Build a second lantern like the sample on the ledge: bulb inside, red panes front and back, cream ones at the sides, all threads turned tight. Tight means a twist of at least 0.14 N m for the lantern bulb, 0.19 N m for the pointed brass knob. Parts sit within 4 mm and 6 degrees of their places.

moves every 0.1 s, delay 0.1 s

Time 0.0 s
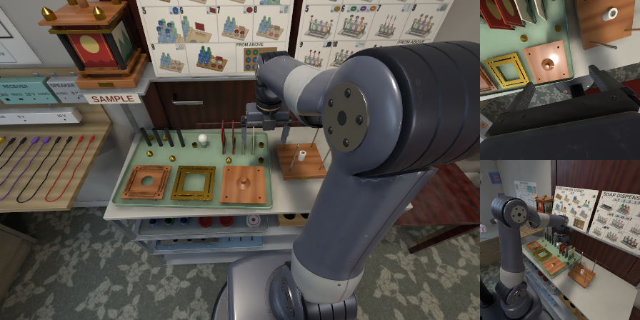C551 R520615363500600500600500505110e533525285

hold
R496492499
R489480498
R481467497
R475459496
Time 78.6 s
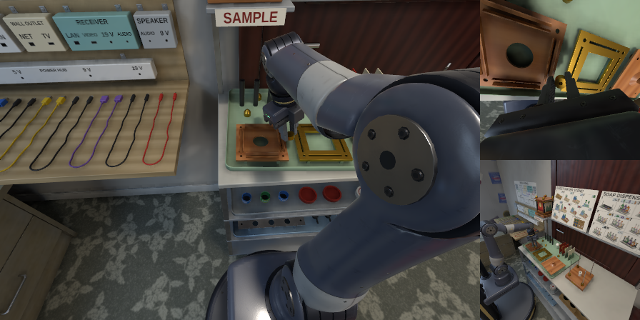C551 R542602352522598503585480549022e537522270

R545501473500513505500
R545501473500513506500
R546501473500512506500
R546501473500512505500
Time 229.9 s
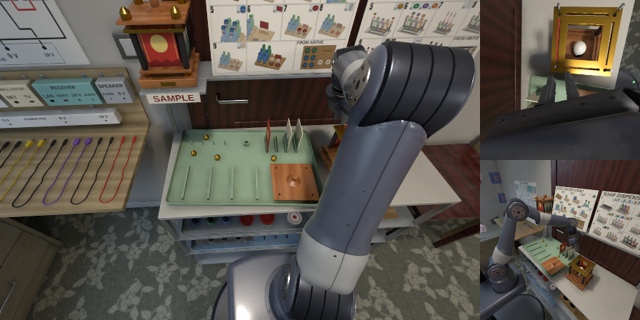C551 R587618390531594516548499412021e547532304

R467506510500482500500
R466507510500481500500
R467506510500481500500
R467506509500481500500
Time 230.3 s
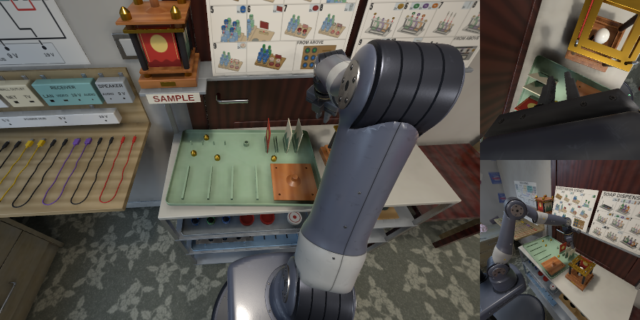C551 R572621395525594524570499429021e543532304

R466507510500481501500
R467506510500482501500
R467506509500482500500
R467506509500481500500
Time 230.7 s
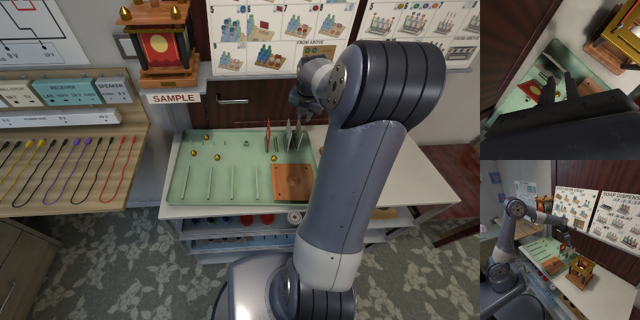C551 R558623400517594530587499451021e540532306

R466506509500481501500
R466506510500481501500
R467506509500482500500
R468506508500482500500
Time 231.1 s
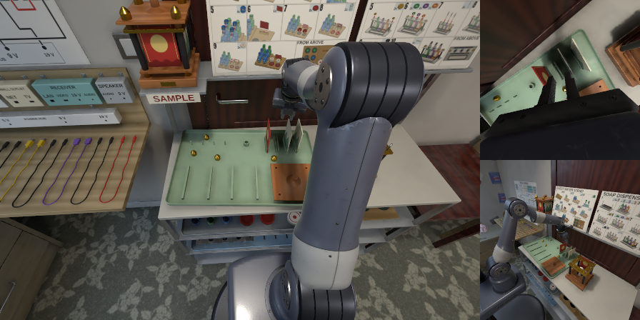C551 R543627404508594533597499478021e537534309

R473504507500485500500
R481503505500489500500
R490501502500494501500
hold
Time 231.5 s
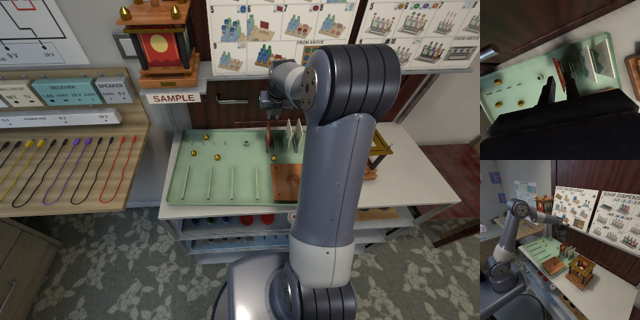C551 R533628407502594534600499497021e535536311

hold
hold
hold
R500509500
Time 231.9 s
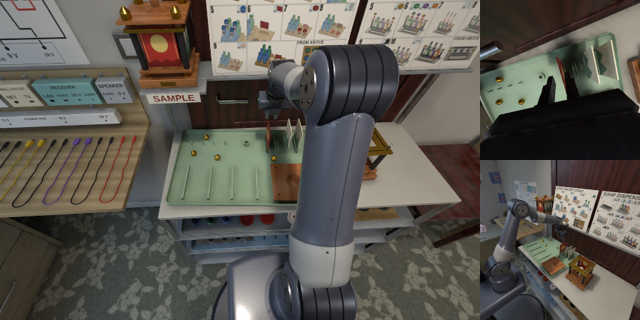C551 R532628407501594534600500498021e535536312

R500518500501500500500
R500523500
R501521499
R501517499
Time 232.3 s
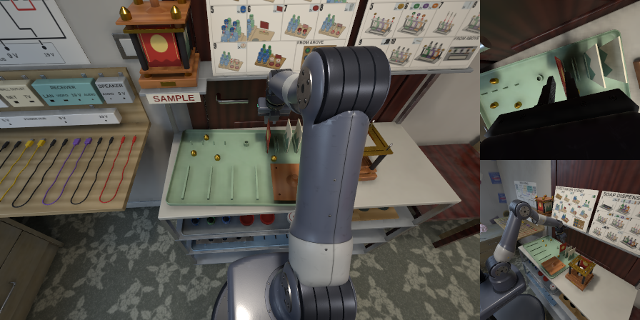C551 R532637407501594534600500498021e534538315

R501512499
R500506499
hold
hold
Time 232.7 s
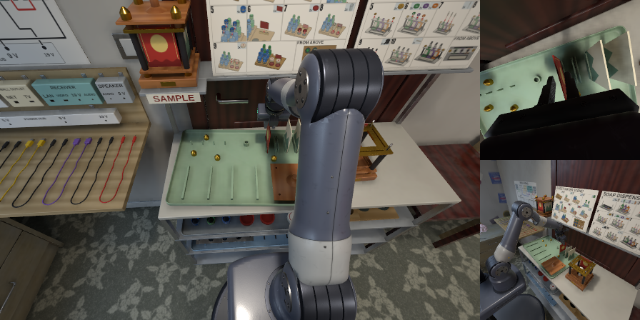C551 R532641408501594534600500498021e534539317

hold
R501500499500500500479
hold
hold
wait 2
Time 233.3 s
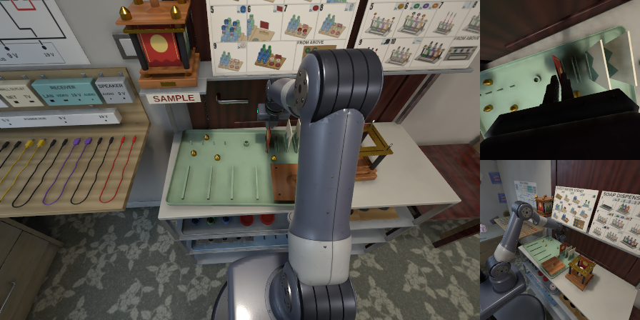C551 R532641407501594534600500498002e534539317

hold
hold
hold
R500491499
R500483499
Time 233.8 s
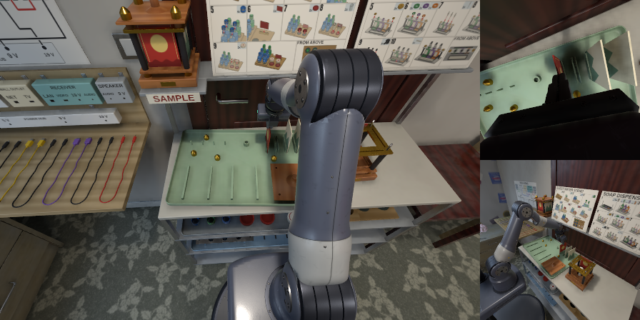C551 R532640407501594534600500498002e534539316

R500479499
R501480499
R501478496
R502473491
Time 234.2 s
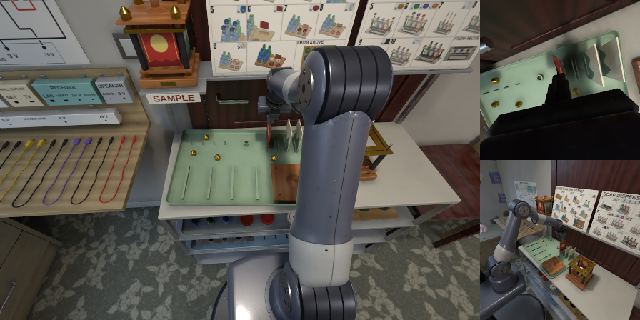C551 R532631407501594534600500498002e535536312

R509468487500504500500
R518464486500509500500
R526462486500513500500
R531460485500516500500
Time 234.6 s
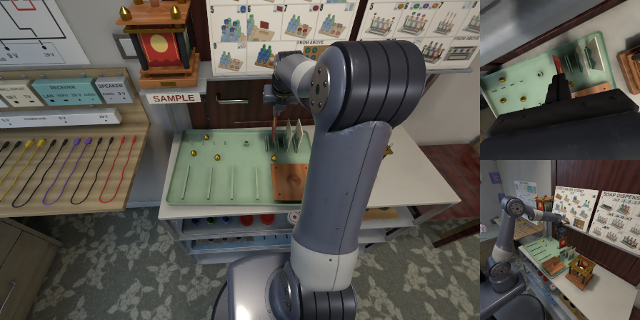C551 R539616401505594534599500486002e537531302

R533460484500517500500
R533461484500517500500
R534467484500517500500
R536475484499518500500
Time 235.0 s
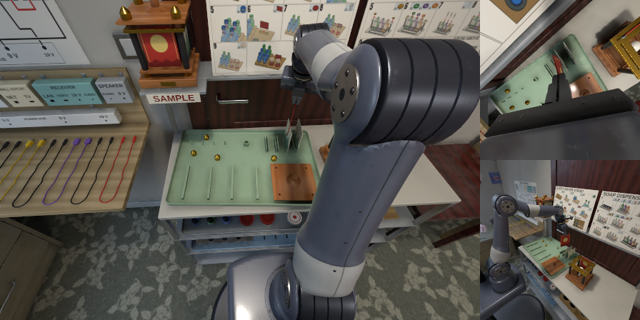C551 R553600395513594532592500462002e539527293

R537481484500519500500
R536484483500519500500
R535486482500518499500
R536486483500518499500
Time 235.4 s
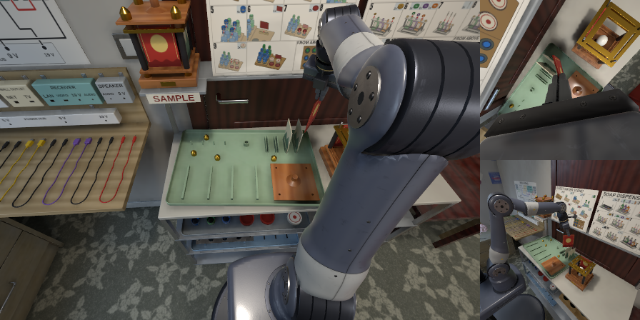C551 R568593387521594527578500438002e541526289

R536485483500518500500
R536485483500519500500
R535486482500519500500
R535487482499518500500
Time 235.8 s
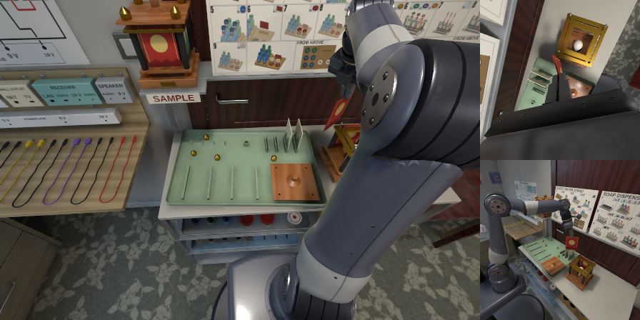C551 R584587380528594520558500418002e544525287

R535492482499518500500
R535498483500518499500
R535506483500518499500
R535513482500518500500
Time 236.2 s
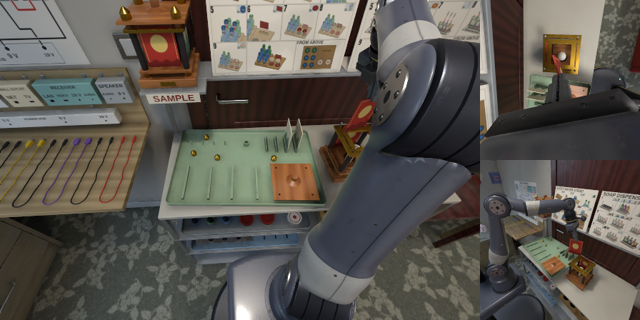C551 R599586372532594511533500406002e547526288

R534516482500518500500
R532515484500517499500
R522516489500512499500
R512518493500507500500
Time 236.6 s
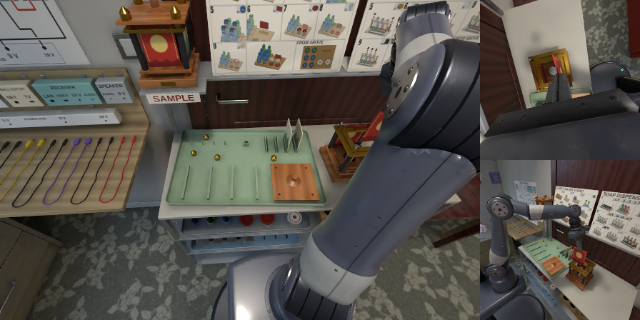C551 R612593366534594503510500401002e551527290

R505518497
R501517499
R500510499
R499503499
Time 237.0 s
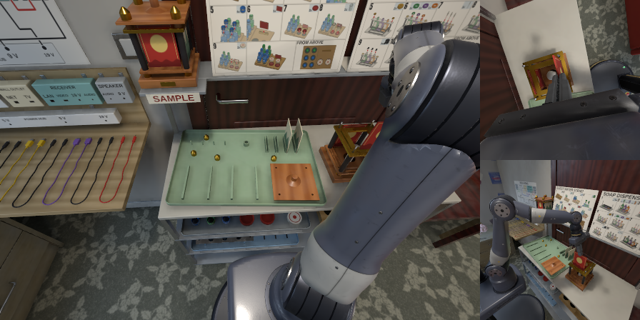C551 R613600365534594502508500400002e552528291

hold
hold
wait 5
R500504499
R500508499500501500500
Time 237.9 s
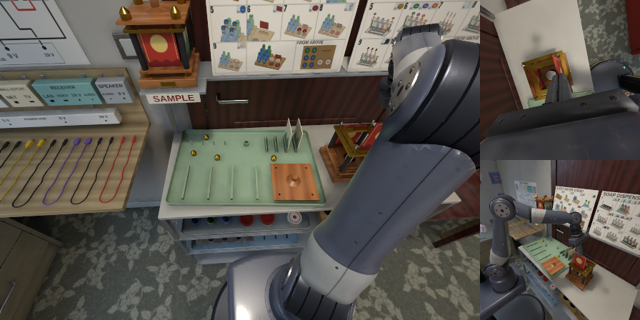C551 R613601365534594503508500400002e552528291

R500508499
R499506499
R499504499
hold
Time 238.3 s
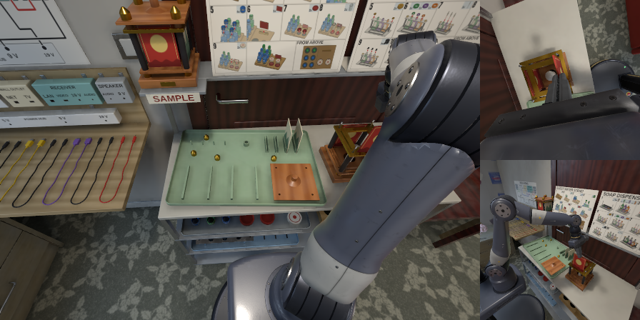C551 R613604365534594502507500400002e552528292

hold
hold
R500510500
R500521500
R500528499
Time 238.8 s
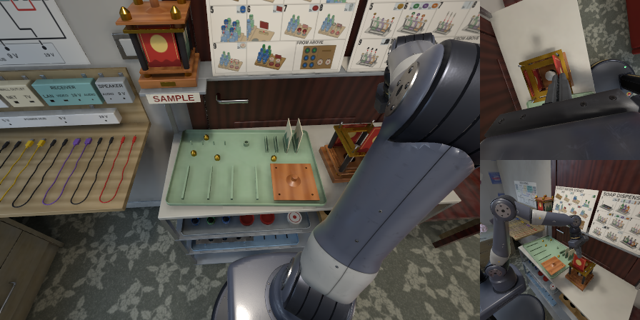C551 R613607365534594502507500400002e553528293

R500530499
R500531499
R499530499
R499525499
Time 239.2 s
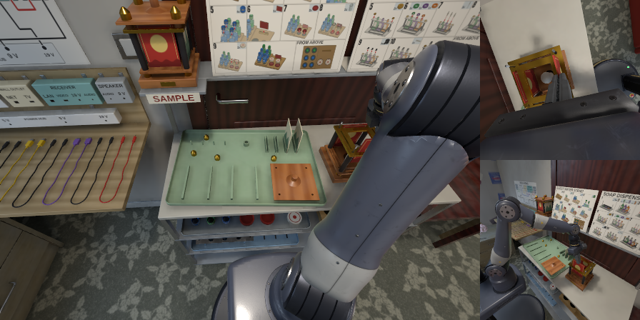C551 R613620365534594502507500400002e555530297

R500519500
R500514500
R500510499
R499505499
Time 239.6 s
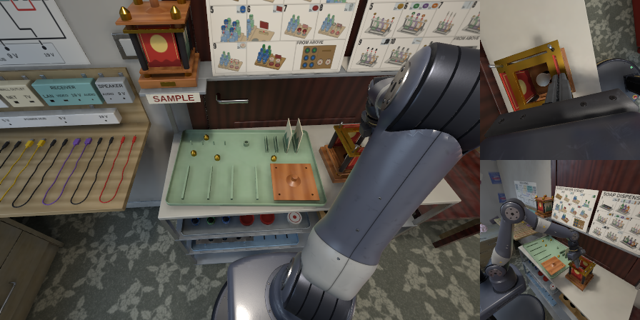C551 R613628365534594502507500400002e556531299

hold
hold
hold
R500500499500500500512
hold
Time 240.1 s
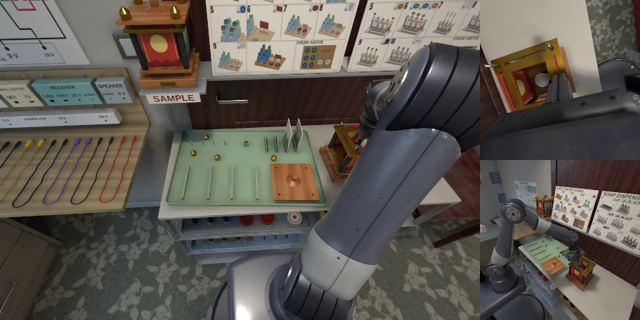C551 R612629365534594502507500400002e556532300

hold
hold
hold
hold
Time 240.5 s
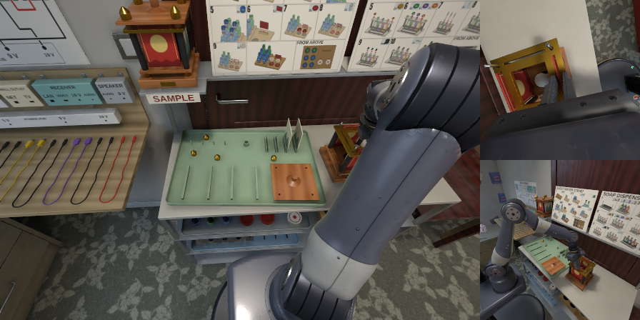C551 R612629365534594502507500400014e557532300

R495488501500498500507
R489477504500495500500
R482469510500489500500
R478469515500484500500
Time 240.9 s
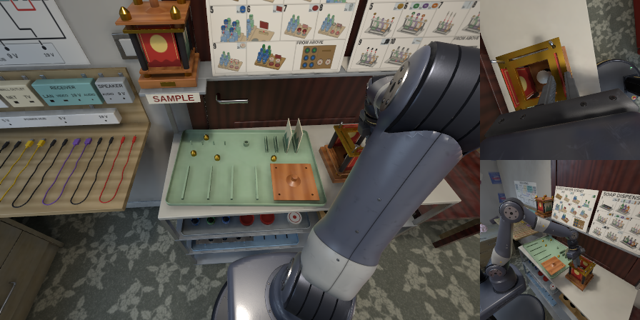C551 R609623366534594504513500401021e553529296

R476477518500483500500
R476489518500482500500
R476499518500482500500
R476504518500482500500
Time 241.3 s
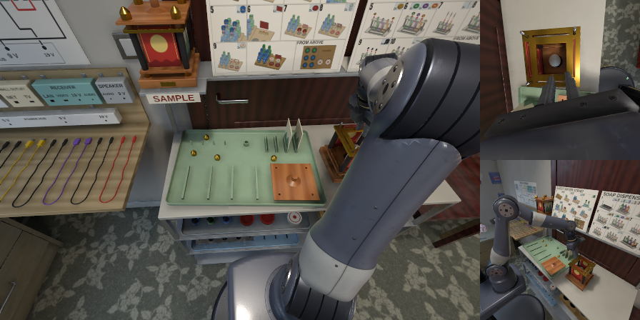C551 R599615374532594513538499408021e549528295

R475507518500482500500
R475508517501482500500
R475508517500481501500
R475507518500481501500
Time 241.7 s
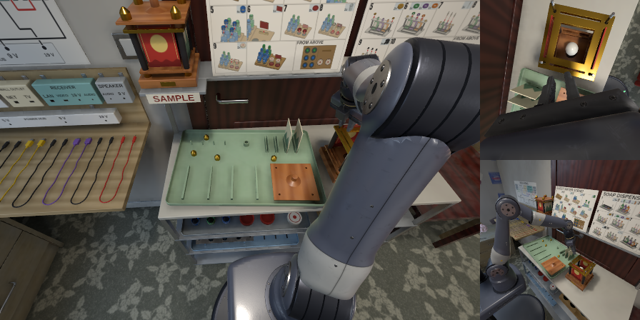C551 R588618382527594521562500422021e548529297

R475506518500482500500
R475507517500482500500
R475507517501482500500
R475507517501482500500
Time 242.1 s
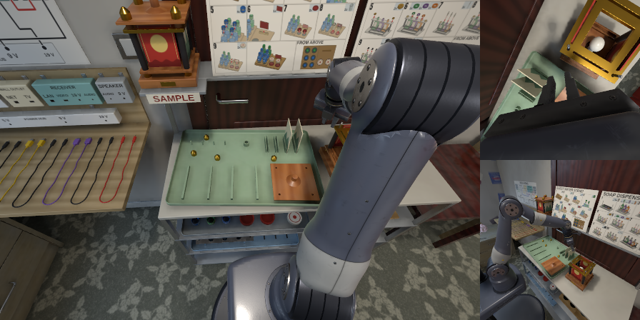C551 R578621390521594527581499442021e546530301

R475507517500482501500
R475507517500482501500
R475506517500482500500
R474507516500482500500
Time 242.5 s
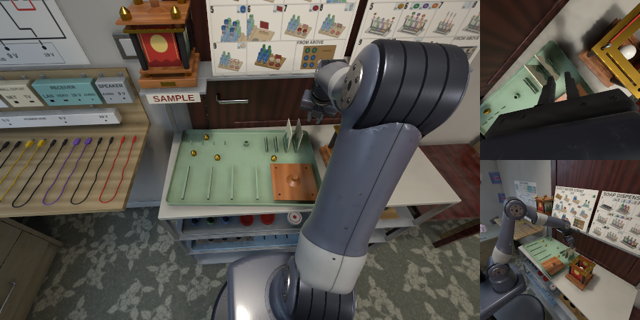C551 R567625398512594532594500466021e544532305

R475507516500482500500
R476507515500482500500
R480505513501485501500
R485504509501489501500
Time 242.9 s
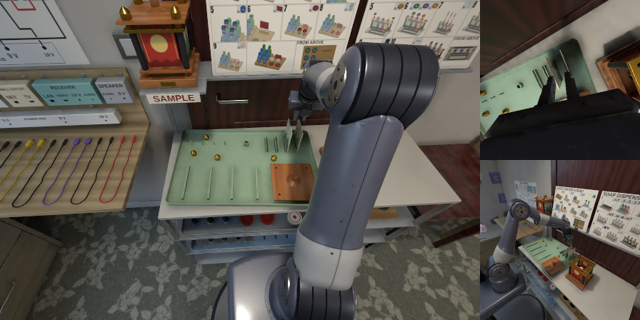C551 R556628405503594534600499492021e543535311

R493501505
hold
R500499499500500500500
hold
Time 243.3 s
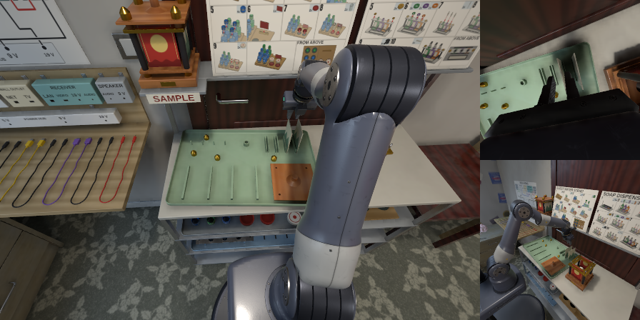C551 R553628407501594534600500499021e543536312

R501501499
R501509499
R500517499
R500521499
R500521500500500500500
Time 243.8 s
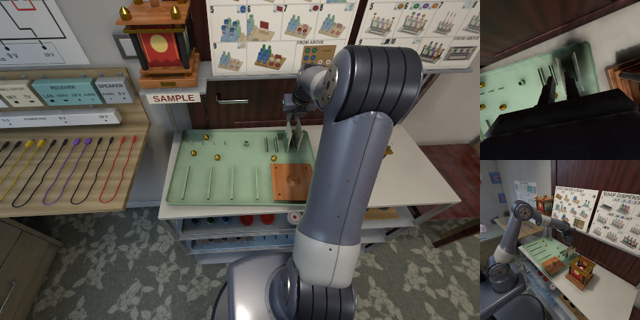C551 R553634407501594534600500499021e543538314

R500518499
R500513499
R500506499
hold
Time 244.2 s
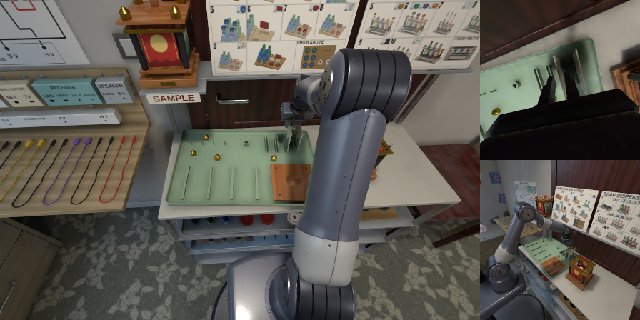C551 R553641407501594534600500499021e543539317

hold
hold
R501499499500500500479
hold
hold
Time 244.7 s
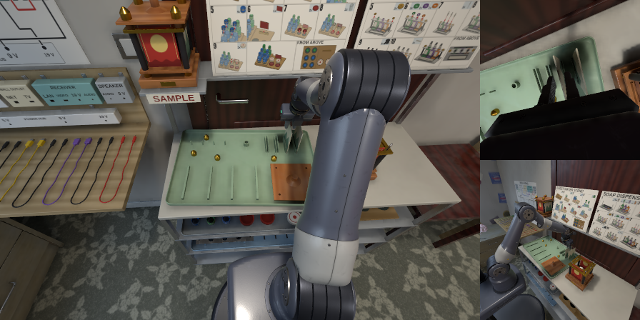C551 R553641407501594534600500499013e543539317

hold
hold
hold
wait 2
R500491500
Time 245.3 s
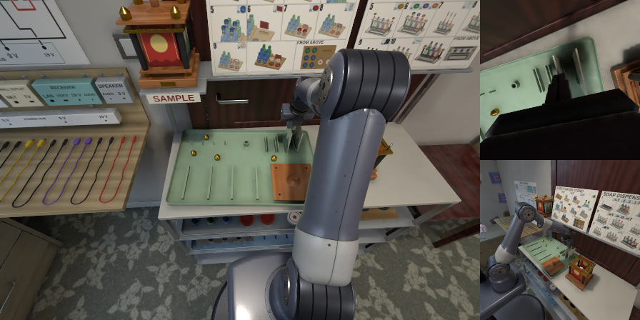C551 R553641407501594534600500499002e543539317

R500483499
R500480499
R500481498
R500479495
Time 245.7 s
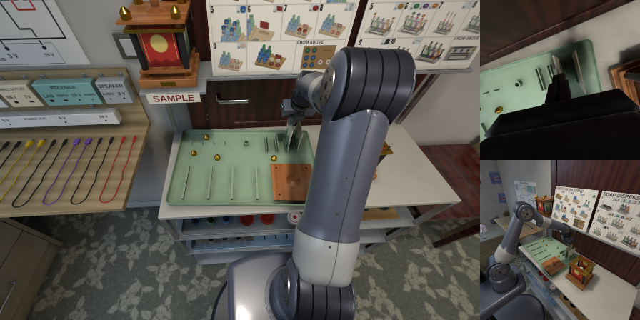C551 R553635407501594534600500499002e543537314

R500475492
R501471490
R501470488
R500469487
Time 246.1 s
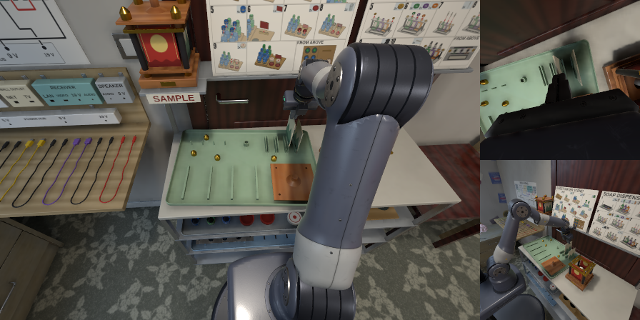C551 R553624404501594534600500499002e542533306

R502469487
R510469485500499500500
R520472483
R531478482500498500500
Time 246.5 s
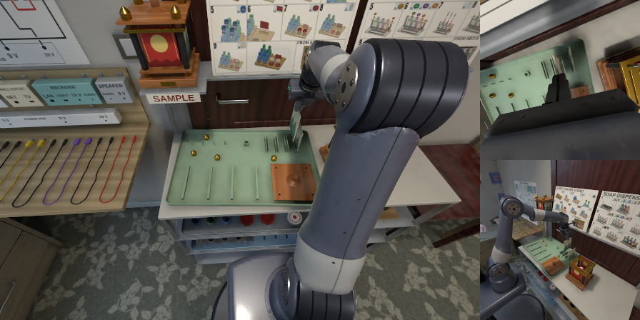C551 R556611398500594534600500500002e543529298

R539485481500498500500
R544488480500498500500
R544487480500497500500
R544487481499497500500
